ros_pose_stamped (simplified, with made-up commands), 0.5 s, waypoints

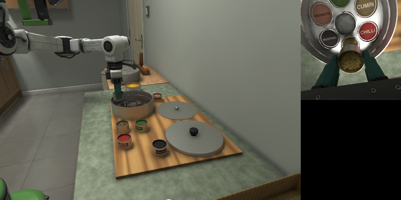R 710 118 107, 0 0 -100, 3 -100 0, 50. Base. Camera 708 -684 429, 18 89 -41, 98 -20 -2
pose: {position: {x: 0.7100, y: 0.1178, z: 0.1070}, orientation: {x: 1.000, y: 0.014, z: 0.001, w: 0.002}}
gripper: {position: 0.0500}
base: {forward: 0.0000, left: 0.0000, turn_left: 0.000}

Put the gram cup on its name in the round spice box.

pose: {position: {x: 0.7092, y: 0.1176, z: 0.0506}, orientation: {x: 1.000, y: 0.014, z: 0.001, w: 0.002}}
gripper: {position: 0.0397}
